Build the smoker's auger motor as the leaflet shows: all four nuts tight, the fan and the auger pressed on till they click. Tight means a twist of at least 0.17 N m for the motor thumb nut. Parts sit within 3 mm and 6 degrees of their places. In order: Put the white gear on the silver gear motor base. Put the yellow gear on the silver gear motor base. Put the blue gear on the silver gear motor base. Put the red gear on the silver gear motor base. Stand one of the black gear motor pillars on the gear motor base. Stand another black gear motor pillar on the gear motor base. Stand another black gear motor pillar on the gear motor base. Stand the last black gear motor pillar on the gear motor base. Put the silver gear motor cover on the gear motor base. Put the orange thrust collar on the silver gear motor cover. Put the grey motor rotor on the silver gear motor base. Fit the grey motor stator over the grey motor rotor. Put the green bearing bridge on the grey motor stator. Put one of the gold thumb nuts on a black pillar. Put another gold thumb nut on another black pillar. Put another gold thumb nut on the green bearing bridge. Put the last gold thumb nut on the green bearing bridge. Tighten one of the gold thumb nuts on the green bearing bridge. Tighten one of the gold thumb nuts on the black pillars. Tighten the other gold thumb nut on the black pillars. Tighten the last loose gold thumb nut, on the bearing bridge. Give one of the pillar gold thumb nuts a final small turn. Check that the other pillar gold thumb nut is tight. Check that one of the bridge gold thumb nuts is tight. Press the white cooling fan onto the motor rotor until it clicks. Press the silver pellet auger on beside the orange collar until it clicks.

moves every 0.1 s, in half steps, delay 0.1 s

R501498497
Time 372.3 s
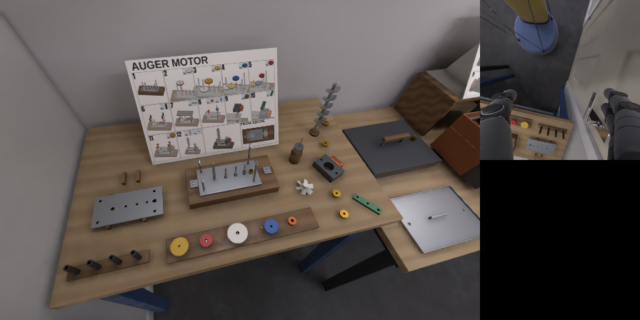C553 R457575202500600500409500458152t500408677i515590678m485590678e535462273

R504498498 B500501500
R507498501 B500503500
R511500504 B500506500
R515500504 B500508500
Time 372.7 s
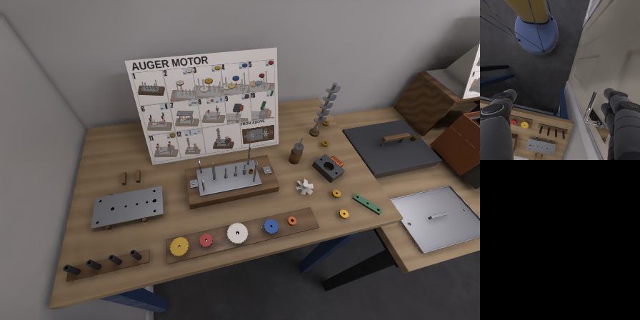C553 R457575203500600499409500458152t500408677i515590678m485590678e535462273

R518498505 B500510500
R521498508 B500513500
R525498511 B500514500
R524498509 B500514500
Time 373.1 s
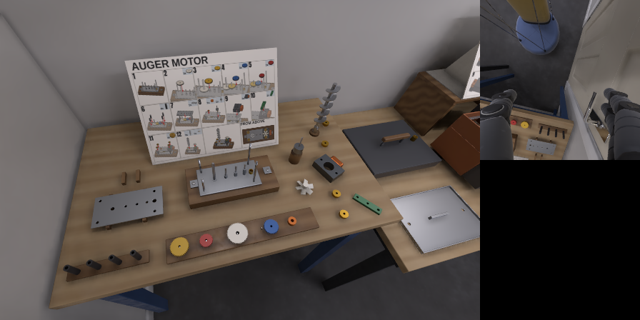C553 R457575203500600499409499458152t500408677i515590678m485590678e534462274

R526498510 B500515500
R526498510 B500515500
R521498508 B500513500
R518498505 B500511501
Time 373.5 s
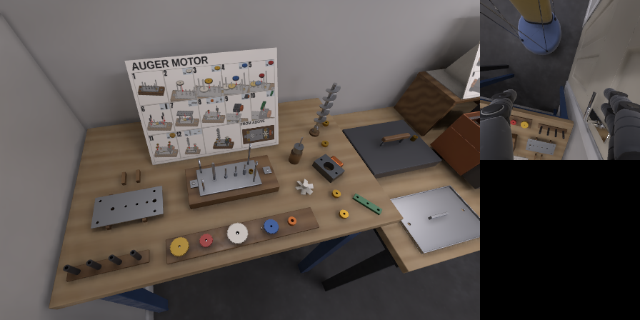C553 R457575202500600499409500458152t500408677i515590678m485590678e533462276

R515498504 B500509501
R512498503 B500506500
hold
hold
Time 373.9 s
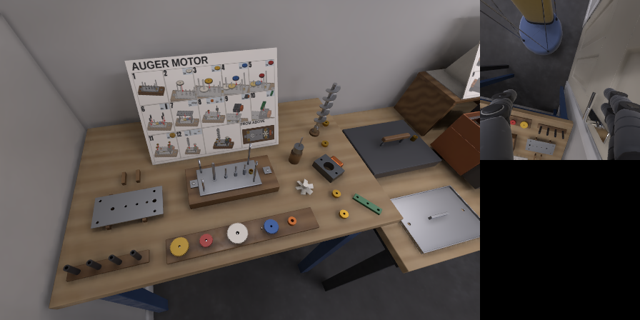C553 R456575202500600500409500458152t500408677i515590678m485590678e532462276

R504498500t500501500i500499500m500499500
R512498517t500509500i500491500m500491500e524478504
R520498539500498500500t500512500i500488500m500488500e545460508
R537498571500496500500t500511500i500489500m500489500e571472531
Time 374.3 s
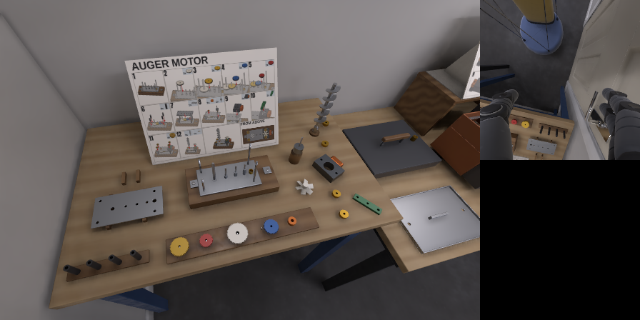C553 R458575205500600500410500457148t500414677i515584679m485584679e534460276

R551502598500494500500t500508499i500490499m500490499e591494555
R558506614500492500500t500506500i500490500m500490500e601506564
R560510618500492500500t500506500i500496500m500496500e602510559
R560514613502492499500t500506500i500496500m500496500e599512554
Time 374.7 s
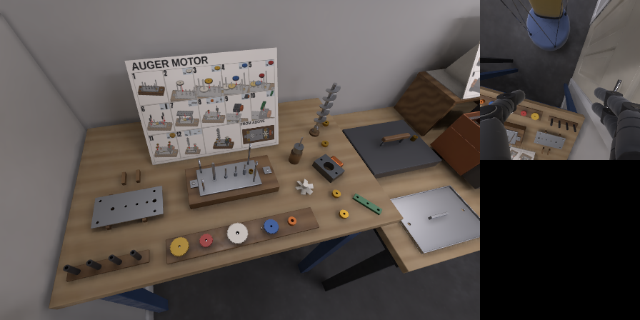C553 R469576227500600499412499453124t500425677i515571678m485571678e552456285

R557514610502490499500t500501501i500495500m500495500e596512547
R557516610502490499500t500498500i500498500m500498500e595514540
R558518612502490499500t500502500i500499500m500499500e593516535
R558520612502490499500t500508500i500494500m500494500e588518530
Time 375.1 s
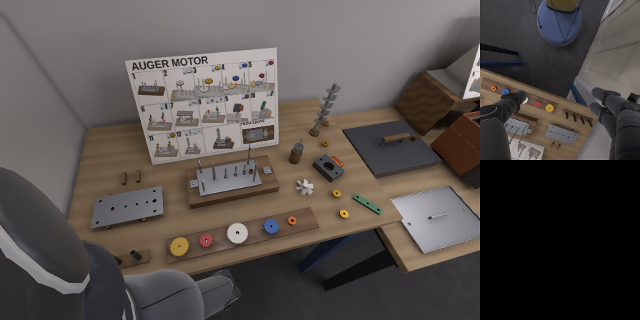C553 R482580252499600499416499446118t500427677i515568678m485568678e574459295

R555522611502490499500t500503499i500500499m500500499e586522529
R554528609502490499500t500505500i500496500m500496500e581522525
R554532609502492499500t500498499i500503500m500503500
R552536606503494501500
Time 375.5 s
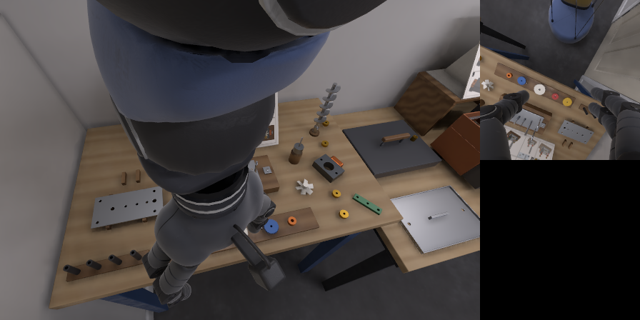C553 R495586277500600499420499440110t500433677i515565678m485565678e593463302

R549540599503494501500i500503500m500503500
R537540571504496498500t500499500e537528514
R520532539504498498500e515518509
R504518514e505514506
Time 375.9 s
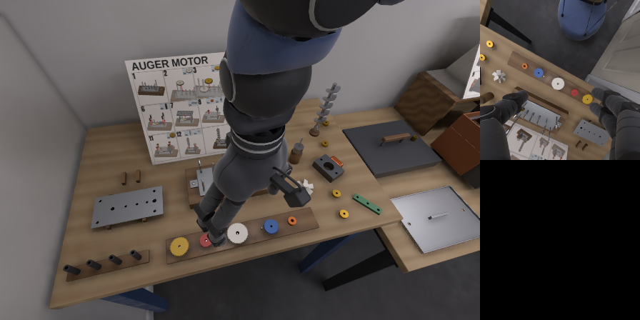C553 R505595296500600499422499437114t500430676i515567678m485567678e606470305

Re503506503
hold
hold
hold
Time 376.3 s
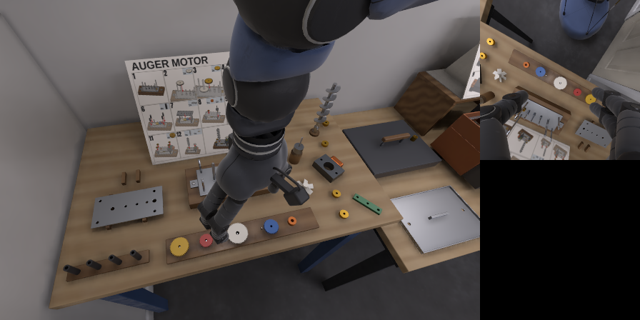C553 R505597297500600500422500437115t500430677i515568678m485568678e607471306

hold
R498496496
R498494495
hold
hold
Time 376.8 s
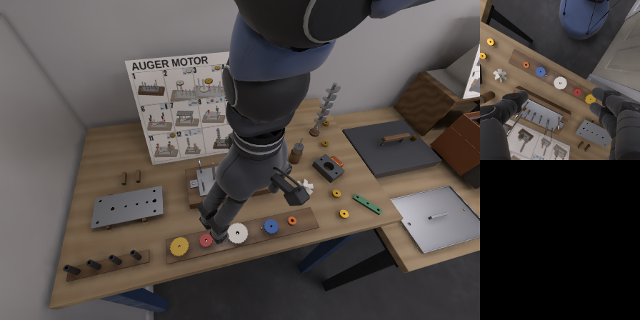C553 R505597297500600500422500437115t500430677i515568678m485568678e606471306

R498498496
hold
R495504498500494500500t500510500i500492500m500492500
R491514500500486500500t500513500i500488500m500488500
R487532501500472500500i500488500m500488500
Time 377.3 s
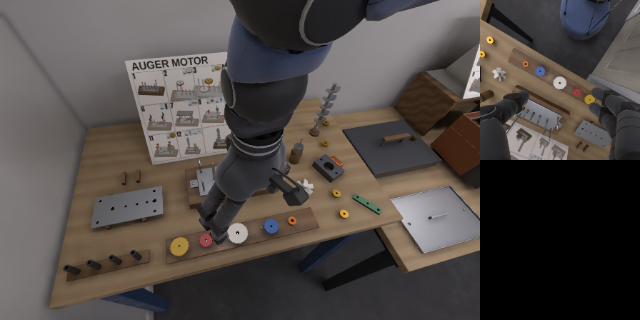C553 R505597297500600500424500434106t500435677i515564678m485564678e606471306

R487548501500454500500t500506500i500488500m500488500e479522507
R490558502501442502500t500503500i500488500m500488500e476522506
R493558503501436502500t500504500i500488500m500488500
R495556502501432502500t500506500i500488500m500488500
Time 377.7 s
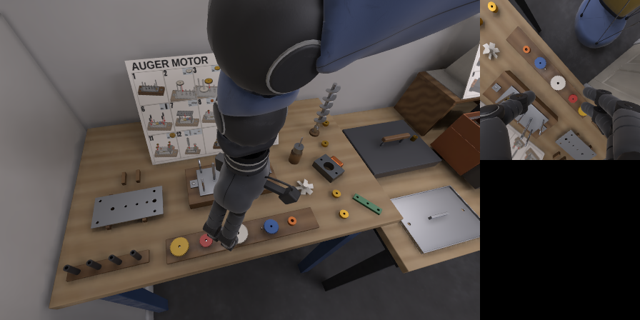C553 R502609298500600500452500412083t500444677i515549678m485549678e601475307

R496556502503432501500t500509500i500495500m500495500
R497556503503434501500t500512500i500495500m500495500e478524505
R497560503501436502500t500502500i500499500m500499500e478526505
R497554503501448502500t500505499i500493499m500493499e485524507
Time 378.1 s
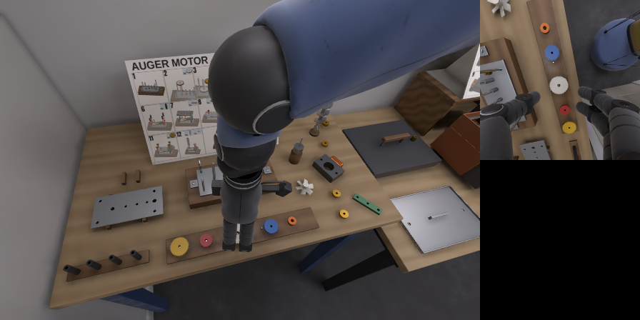C553 R502622299500600500501500400064t500454677i515541678m485541678e596480308

R498542501501466502500t500503500i500498500m500498500e489520505
R499524498501482502500t500505500e495516504
R501508497t500502500i500499500m500499500
Rt500510499i500492499m500492499
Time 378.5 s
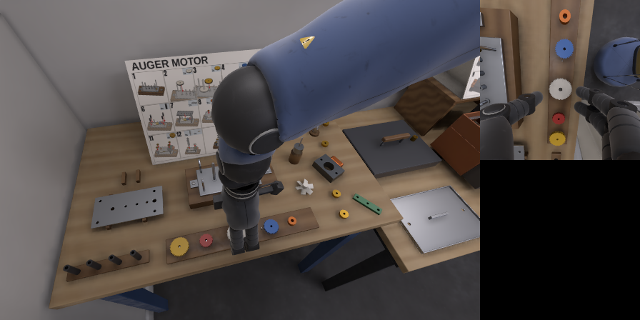C553 R502630300499600500524500403058t500458676i515538678m485538678e593483309

R501498497500500500500t500502500i500501500m500501500
R498498496
hold
R499508498
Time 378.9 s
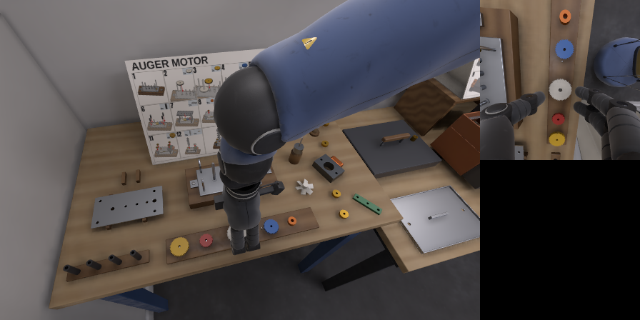C553 R502630300499600500524500403054t500461676i515537678m485537678e593484309

R499526498
R499540498
R497544499
R499536498
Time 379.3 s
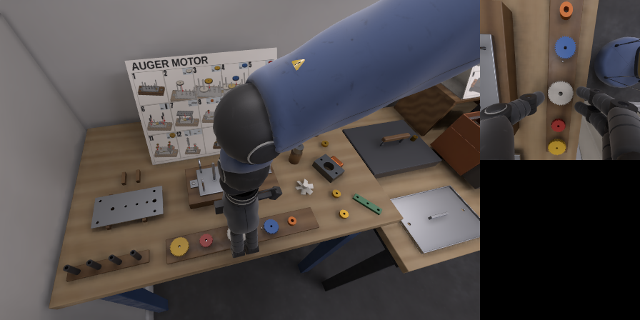C553 R502637300499600499524500403056t500460676i515539678m485539678e592487310

R499520498
R500506496
hold
hold
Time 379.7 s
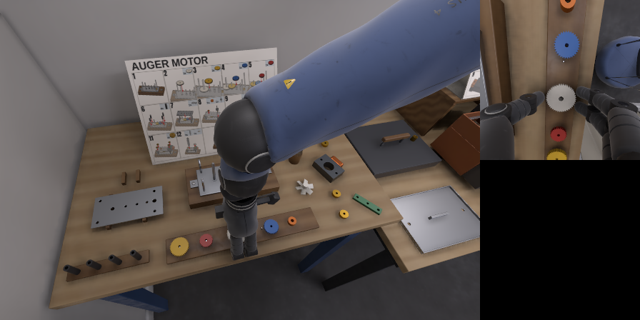C553 R502641300499600500524500403056t500460676i515539678m485539678e591492311

hold
Rt500504500i500496500m500496500
R499498498t500505500i500495500m500495500
hold
Rt500505500i500495500m500495500
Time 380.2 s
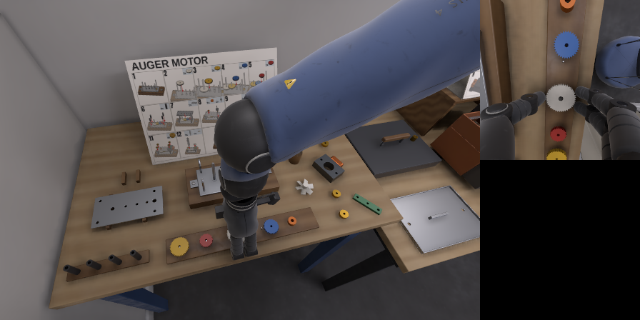C553 R502641300499600500524500403050t500463676i515536678m485536678e591492311

Rt500505500i500495500m500495500
Rm500495500
Rt500502500i500498500m500499500
Rt500506498i500495499m500496499
Rt500511497i500491498m500492498
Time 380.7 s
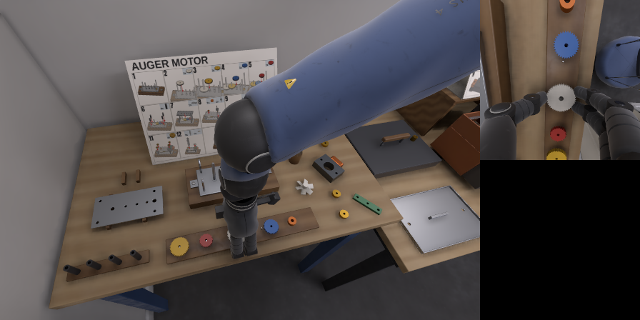C553 R502641300499600500524500403044t500466677i515534678m485532678e591492311

Rt500512497m500491498
Ri500489497m500490497
R499496498t500511497
R497490499m500489497
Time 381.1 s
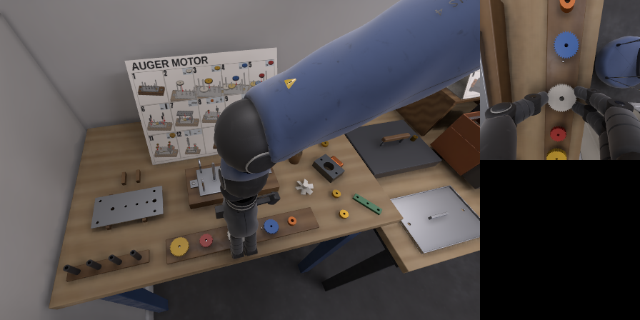C553 R502641300499600499524500403042t500468676i515533678m485532678e591492311

R497472499e502478495
R494448507502498499500e505464491
R485420531502494499500e506456489
R473402561500490500500e504446485
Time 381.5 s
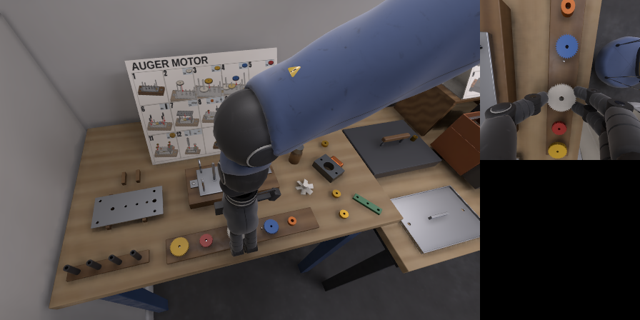C553 R501636301499600500525500403041t500468676i515533678m485532678e592487310

R461404584500486500500e492446482
R456418597500484500500e475462483
R449434605500486500500e460476485
R446450604500488500500e454506495
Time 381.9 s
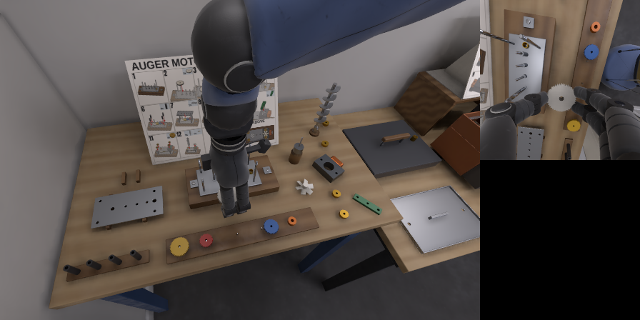C553 R494617318499600500534500406041t500468676i515533678m485531678e590476306

R455478580502492499500e461538507
R470502549502496499500
R486508522503498501500
R495500504
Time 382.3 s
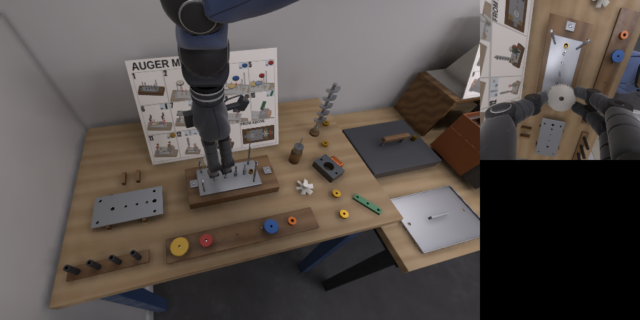C553 R485611336499600498540499408041t500468676i515533678m485531678e582479306

hold
hold
R498500496
R499502498
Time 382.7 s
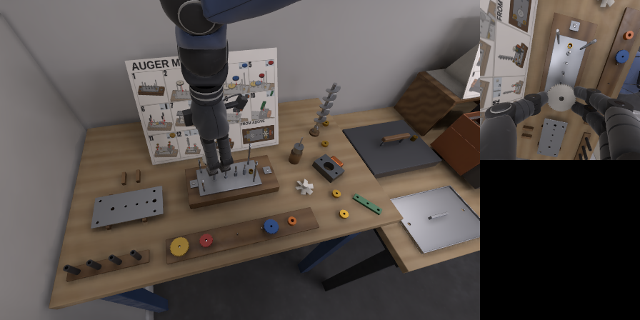C553 R485612337499600500540500408041t500468676i515533678m485531678e582479306

R501504497
R501506497
R500508496
R500508496
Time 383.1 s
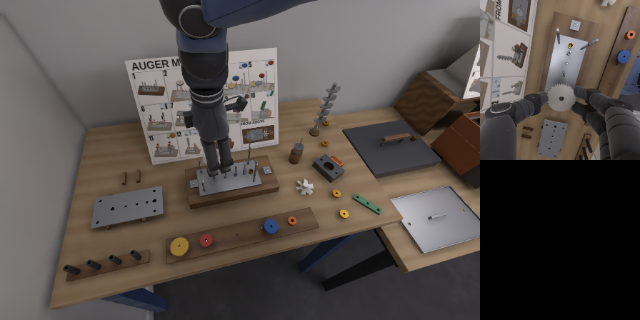C553 R485613337499600500540500408041t500468676i515533678m485531678e582480307

R498508496
R499508498
hold
hold
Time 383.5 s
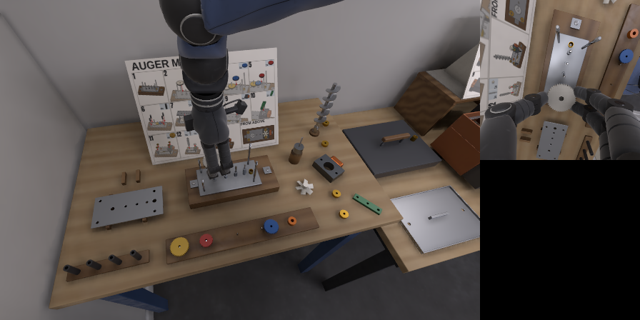C553 R485615337499600500540500408041t500468676i515533678m485531678e582482307

hold
Ri500490498m500491498
hold
R501508497
R499520498
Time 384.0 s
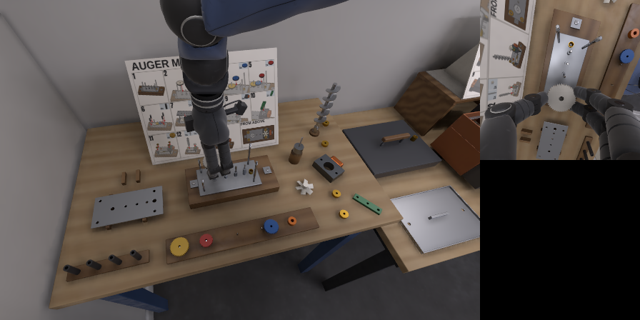C553 R485616337498600500540500408041t500468676i515533678m485531678e582482307

R499534498
R499542498
R499546498
R501546497
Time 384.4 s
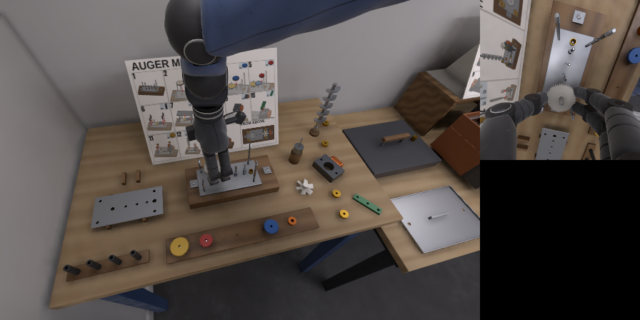C553 R485624337499600499540500408041t500468676i515533678m485531678e581487308

R499540498
R499534498e486524502
R501522497
hold
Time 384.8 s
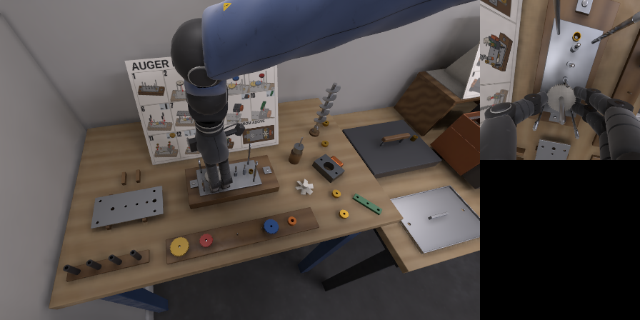C553 R485633337499600499540500408042t500468676i515533678m485531678e579492309

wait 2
R499498498
R499502498
R499504498
R499496498
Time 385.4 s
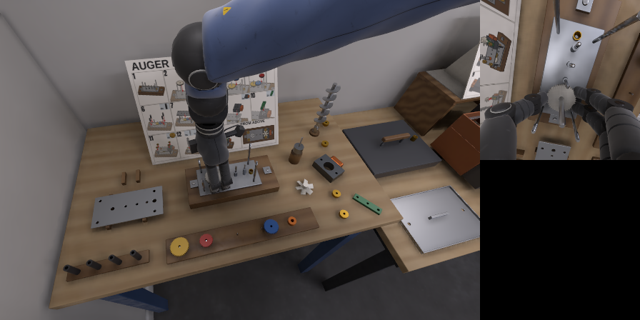C553 R485633337499600499540500408041t500468676i515533678m485531678e578493309

hold
hold
hold
hold
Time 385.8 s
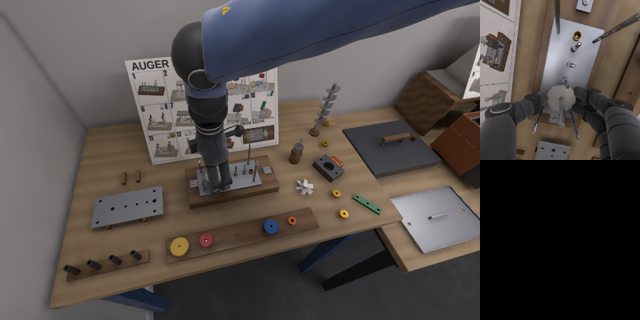C553 R485633337499600499540500408042t500468676i515533678m485531678e578493309

hold
Rt500508498i500493499m500494499
Rt500502500i500498500m500498500
Rt500499500i500501500m500501500
Rt500498500i500502500m500502500
Rt500497500i500503500m500503500
Rt500495500i500504500m500504500
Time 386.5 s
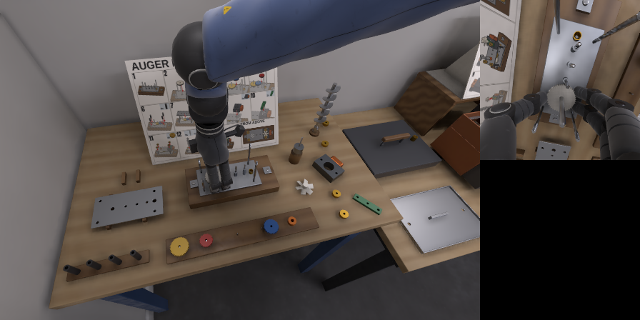C553 R485633337499600500540500408045t500466677i515534678m485533678e579493309

Rt500495500i500505500m500505500
Ri500505500m500503500
Ri500505500
hold
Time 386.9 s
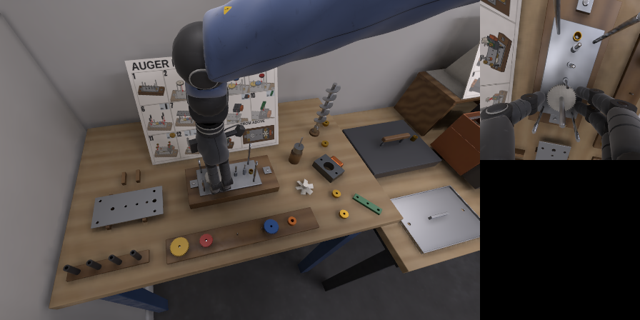C553 R485633337499600500540500408055t500461677i515539678m485538678e579493309

hold
Ri500499500
R500492496
R500474496i500498500
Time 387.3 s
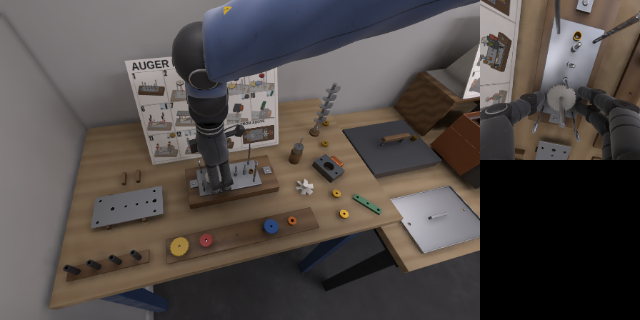C553 R485633337499600500540500408056t500461677i515541678m485538678e579493309

R498446495i500498500
R494412483
R487402462501498497500
R468440425501496497500e477464484
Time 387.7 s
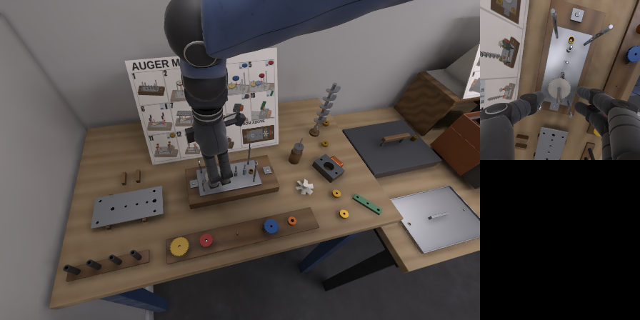C553 R484620335498600500540501409055t500461677i515539678m485538678e581486308

R454496394501494497500e455494488
R445538384499494498500e439520491
R445554389499494498500
R449554387
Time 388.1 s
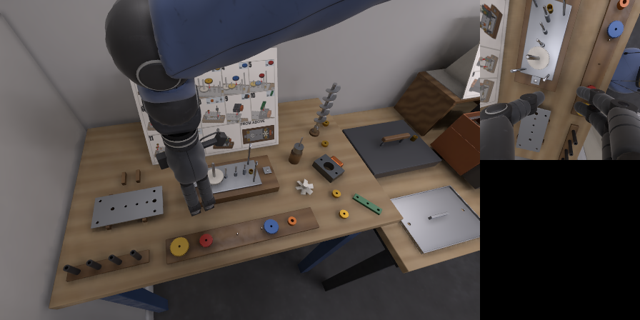C553 R474620314500600500544501410055t500461677i515539678m485538678e574482305

R456542393500496500500
R474530413500496500500
R491518441
R499510470
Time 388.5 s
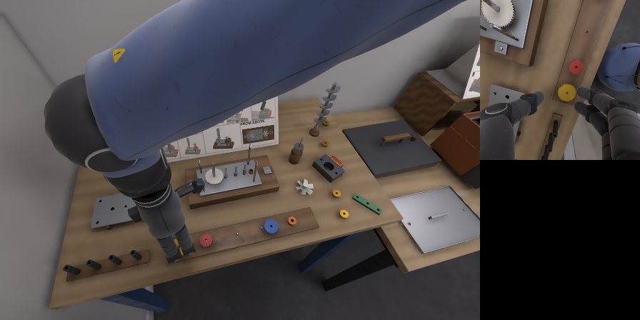C553 R466629294500600501546501411055t500461677i515539678m485538678e562488303

hold
hold
hold
R501516497t500503500i500495500m500497500
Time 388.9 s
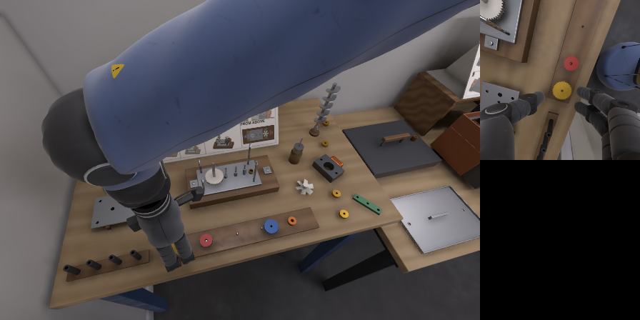C553 R466630292500600501547500411055t500461677i515539678m485538678e561490303

R500534496i500498500e490524502
R500542496t500503500i500497500m500497500
R501538497t500504499i500497499m500497499
R500528496t500508498i500493499m500494499
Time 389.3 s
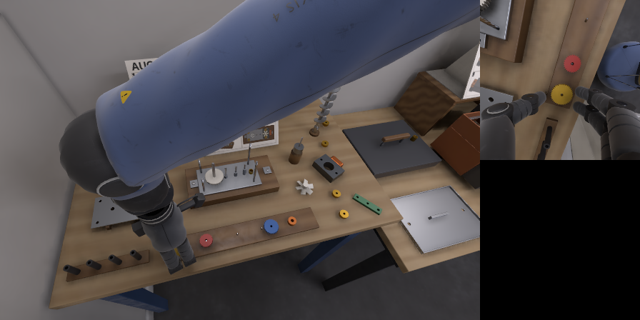C553 R467637291500600500547500411050t500463677i515536678m485535678e559493304

R499512498t500500501i500499500m500499500
R499502498t500498501m500501501
hold
hold
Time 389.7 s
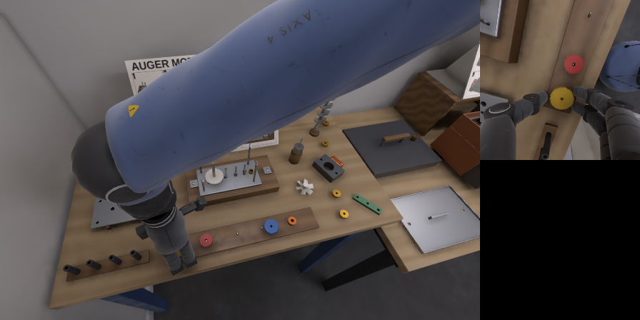C553 R467641291500600500547500411046t500465677i515534678m485533678e559496304

Rm500501500
Rt500505500i500496500m500495500
Ri500495500m500494500
Rt500505500
Rt500505500i500495500m500499499
Rt500505500i500495500m500500499
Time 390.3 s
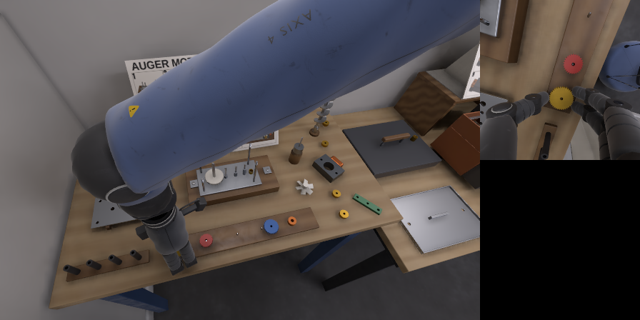C553 R467640291500600500547500412039t500469677i515530678m485532679e559496304

Rt500505500
Rt500502499i500498499m500497499
Rt500505498i500495499m500494499
Rt500509496i500492497m500491498
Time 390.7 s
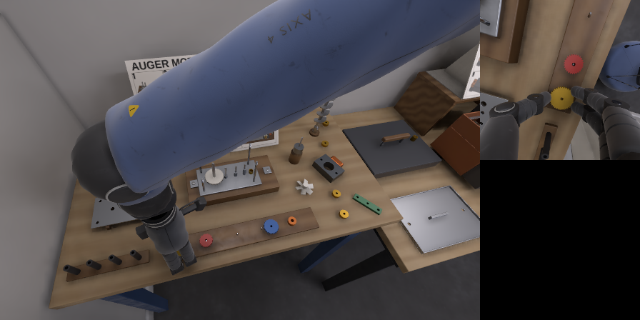C553 R467640291500600500547500411035t500472677i515529678m485530678e559496304

Rt500510497
Rt500507498i500493498m500494499
R498496496
R498490496
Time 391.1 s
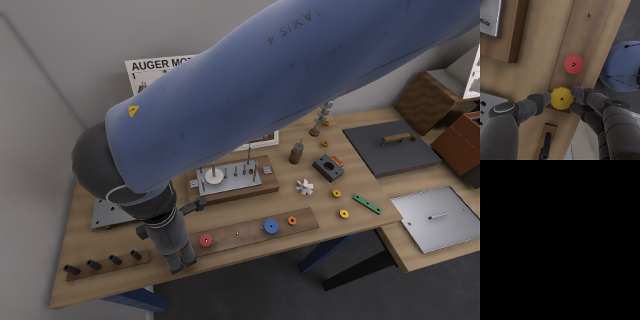C553 R467641291500600500547500411033t500473676i515528678m485529677e559496304

R499472498
R506452504
R536436526e546452505
R567430551
